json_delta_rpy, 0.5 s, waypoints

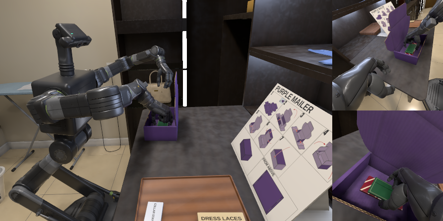R 466 -1 34, 0 17 -99, 100 -1 0, 42, tips 15 7 125, 15 86 126, 6 43 74, -10 40 65, -21 39 59. L 440 286 145, -21 -27 -94, -79 61 0, 41, tips 15 -19 124, 23 -74 126, 6 -75 125, -10 -40 66, -22 -39 60. Base. Camera 575 -917 484, -9 92 -39, 100 8 -4

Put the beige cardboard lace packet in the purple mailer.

{"right": {"position": {"x": -6.2, "y": -42.2, "z": 75.6}, "rotation": {"roll": 0.0, "pitch": -0.1, "yaw": -6.4}, "thumb": {"thumb_x": 0.0, "thumb_y": -0.5, "thumb_z": 0.0}, "index": {"index_x": 0.1, "index_y": -0.1, "index_z": 0.0}, "middle": {"middle_x": 0.0, "middle_y": 0.3, "middle_z": -0.4}, "ring": {"ring_x": 0.0, "ring_y": 0.0, "ring_z": 0.7}, "little": {"little_x": 0.1, "little_y": 0.2, "little_z": 0.7}}, "left": {"position": {"x": -0.1, "y": 0.2, "z": 0.1}, "grip": 0.42, "thumb": {"thumb_x": 0.7, "thumb_y": -0.2, "thumb_z": -0.1}, "middle": {"middle_x": -0.1, "middle_y": 0.8, "middle_z": 0.0}, "ring": {"ring_x": 0.0, "ring_y": -0.2, "ring_z": -0.1}, "little": {"little_x": 0.4, "little_y": 0.5, "little_z": -0.4}}, "base": {"forward": 0.1, "left": -0.1, "turn_left": 0.0}}
